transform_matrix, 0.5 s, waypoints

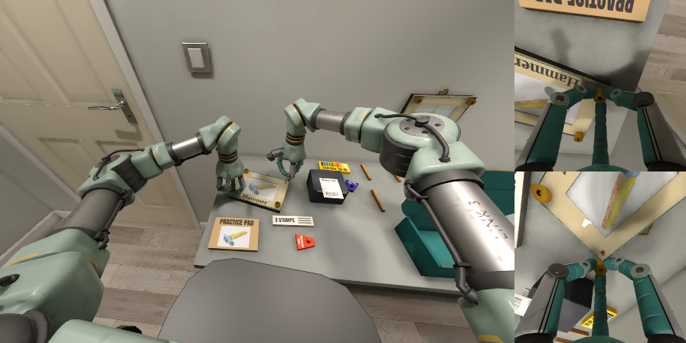R 606 -21 68, 0 0 -100, 99 13 0, 14, tips 0 -15 146, 13 7 146, -13 8 146. L 514 179 41, 0 0 -100, -67 74 0, 14, tips 0 15 145, 13 -7 146, -14 -7 145. Base. Camera 109 16 523, 73 13 -67, 17 -98 0
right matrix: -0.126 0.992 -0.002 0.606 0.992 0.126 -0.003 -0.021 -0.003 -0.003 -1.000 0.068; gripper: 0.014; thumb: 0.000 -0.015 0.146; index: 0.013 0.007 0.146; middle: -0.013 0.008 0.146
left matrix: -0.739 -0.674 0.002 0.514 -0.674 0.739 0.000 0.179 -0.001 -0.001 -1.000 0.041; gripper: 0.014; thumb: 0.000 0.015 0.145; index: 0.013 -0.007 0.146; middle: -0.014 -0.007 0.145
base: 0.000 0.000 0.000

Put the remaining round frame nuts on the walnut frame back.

right matrix: -0.126 0.992 -0.002 0.606 0.992 0.126 -0.003 -0.017 -0.002 -0.003 -1.000 0.062; gripper: 0.001; thumb: 0.001 -0.007 0.142; index: 0.002 0.000 0.140; middle: -0.004 0.003 0.141
left matrix: -0.742 -0.670 0.001 0.513 -0.670 0.742 0.000 0.180 0.000 -0.001 -1.000 0.041; gripper: 0.000; thumb: 0.001 0.007 0.143; index: 0.004 -0.002 0.141; middle: -0.005 -0.003 0.141
